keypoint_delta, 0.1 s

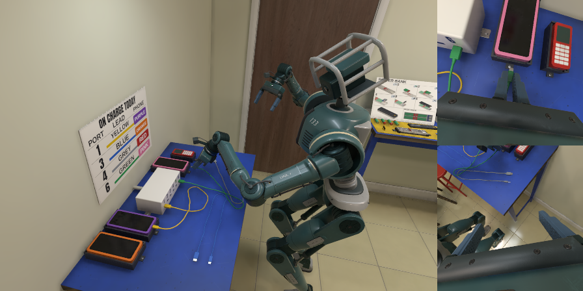R 261 524 1281, -46 82 -34, -60 0 80, 110. L -84 734 1006, -55 82 15, 24 -2 97, 11. Base. Camera 782, 2 52 85, 100 -4 0

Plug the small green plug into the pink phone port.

R500500500 L495506503494498487500498508 B500500500
